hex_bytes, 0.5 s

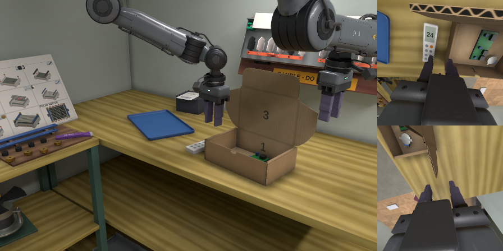R 387 316 929, -5 100 0, 72 3 69, 45. L 82 398 1113, -1 100 0, 64 0 -77, 34. Base. Camera 512, 0 35 94, 100 0 0

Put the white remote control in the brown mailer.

8008008008008008008498086079C28018147E251C800800800
